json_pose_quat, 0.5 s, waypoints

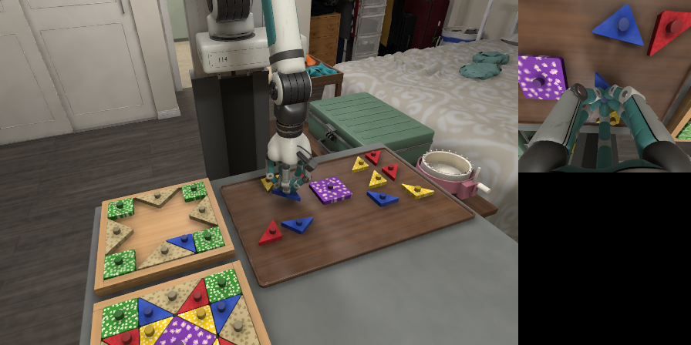R 529 35 51, 0 0 -100, -71 -70 0, 10, tips 0 -13 146, 12 -4 147, 7 10 146, -8 11 147, -13 -4 147. Base. Camera 1124 -172 537, -80 18 -58, 25 97 -4
{"arm": {"position": [0.529, 0.035, 0.051], "rotation": [0.001, 0.923, -0.385, 0.002], "gripper": 0.010, "thumb": [0.000, -0.013, 0.146], "index": [0.012, -0.004, 0.147], "middle": [0.007, 0.010, 0.146], "ring": [-0.008, 0.011, 0.147], "little": [-0.013, -0.004, 0.147]}, "base": [0.000, 0.000, 0.000]}

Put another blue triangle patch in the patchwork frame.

{"arm": {"position": [0.523, -0.023, 0.089], "rotation": [0.001, 0.983, -0.183, 0.001], "gripper": 0.000, "thumb": [0.000, -0.009, 0.144], "index": [0.002, -0.001, 0.142], "middle": [0.003, 0.004, 0.142], "ring": [-0.003, 0.004, 0.142], "little": [-0.004, -0.001, 0.142]}}
